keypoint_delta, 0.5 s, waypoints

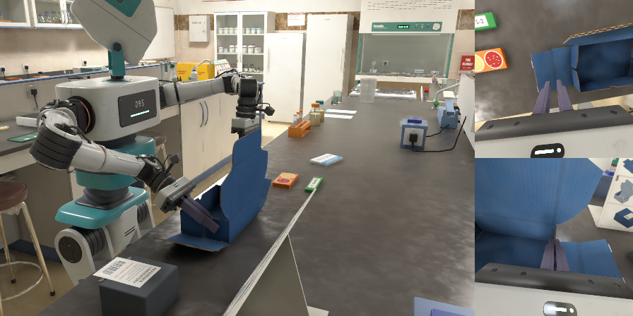R -60 498 997, 78 53 -33, -39 0 -92, 2. L 21 425 1299, -5 100 -5, -40 -7 -91, 16. Base. Camera 544, 0 29 96, 100 0 0

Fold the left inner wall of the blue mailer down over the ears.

R504511497492512501496512509 L544551575500496482500500482 B500500500
